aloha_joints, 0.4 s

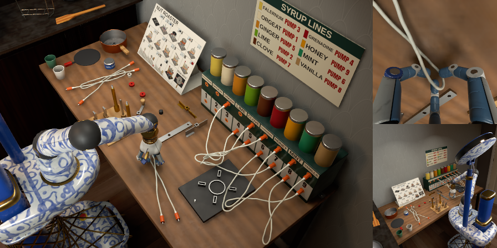R joints 77 45 66 122 124 -52 102, 405 -160 12, 0 0 -100, -19 98 0, 19, tips 0 -18 132, 15 9 132, -15 9 132. Torso joints 512. Base. Camera -15 -992 1324, 38 53 -76, 81 -59 0
[1.344, 0.791, 1.148, 2.133, 2.171, -0.901, 1.773, 0.14, 0.000, -0.018, 0.132, 0.015, 0.009, 0.132, -0.015, 0.009, 0.132, 0.512, 0.000, 0.000, 0.000]

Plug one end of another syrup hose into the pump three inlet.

[1.347, 0.785, 1.168, 2.100, 2.201, -0.933, 1.744, 0.22, 0.000, -0.025, 0.132, 0.022, 0.013, 0.132, -0.022, 0.012, 0.133, 0.512, 0.000, 0.000, 0.000]
